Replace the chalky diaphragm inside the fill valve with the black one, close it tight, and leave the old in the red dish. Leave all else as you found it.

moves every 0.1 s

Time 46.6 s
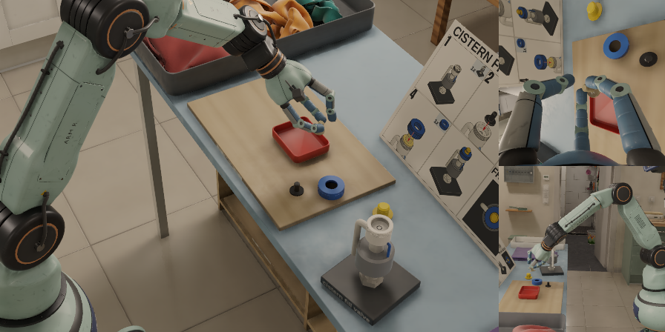C544 R537748544563577488424564512016t500479647i512508648m488507648e448654496

R491523540502492503500
R493525528501494502500
R496524513501496501500
R499515504
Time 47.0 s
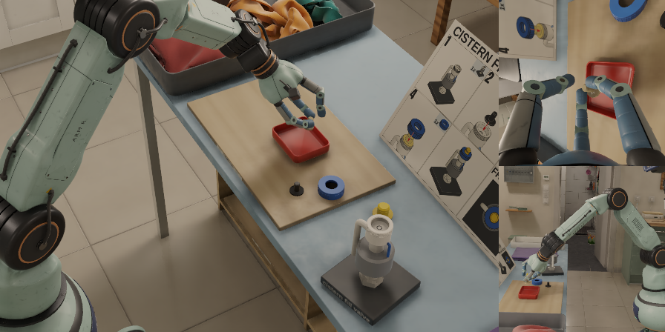C544 R533758557562579495422562506016t500479647i512508648m487507648e451660503

R500506501501499500500
R500500500
hold
hold
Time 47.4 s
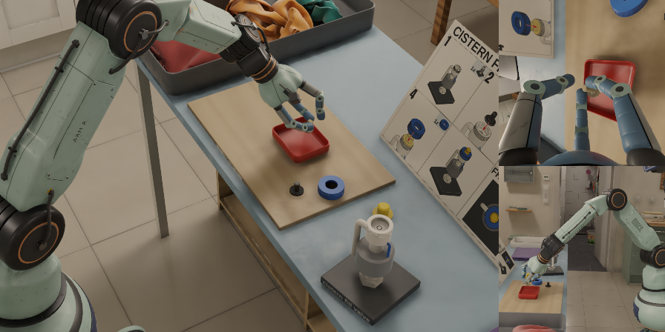C544 R533760557562579496421562505016t500479647i512508648m487507648e451660503

hold
R500513500
R499525499
R499525500
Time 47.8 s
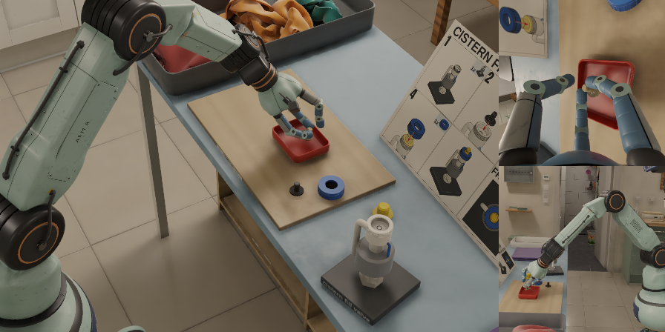C544 R533767557561579496421562505016t500479647i512508648m487507648e452662505

R499517500
R500508500
hold
R500501500
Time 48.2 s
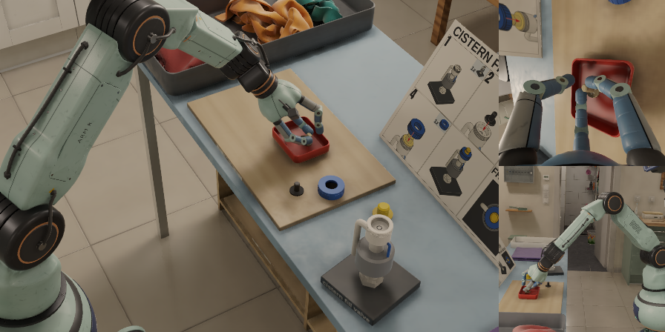C544 R533769557562579496421562506016t500479647i512508648m487506648e454664507

hold
Ri499499499m502500499
Rm501500500
R500499500t500499500i501501500m499501500
